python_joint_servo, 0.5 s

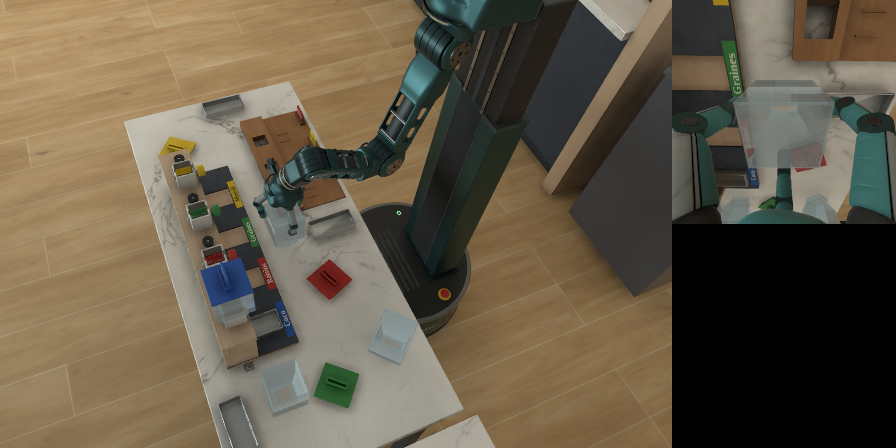R joints -14 14 111 -25 -93 -146, 485 53 109, 0 1 -100, -88 47 0, 90, tips 0 -56 152, 49 28 153, -42 24 152. Torso joints 644. Base. Camera 747 850 1347, -26 -49 -83, -92 38 6
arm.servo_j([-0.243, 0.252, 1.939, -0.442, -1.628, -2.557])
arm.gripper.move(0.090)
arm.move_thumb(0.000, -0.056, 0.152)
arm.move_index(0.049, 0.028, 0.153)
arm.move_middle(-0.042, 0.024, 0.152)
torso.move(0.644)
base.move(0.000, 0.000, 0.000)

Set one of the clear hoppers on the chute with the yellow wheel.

arm.servo_j([-0.115, 0.483, 1.919, -0.386, -1.785, -2.724])
arm.gripper.move(0.075)
arm.move_thumb(0.000, -0.040, 0.151)
arm.move_index(0.029, 0.015, 0.150)
arm.move_middle(-0.024, 0.014, 0.149)
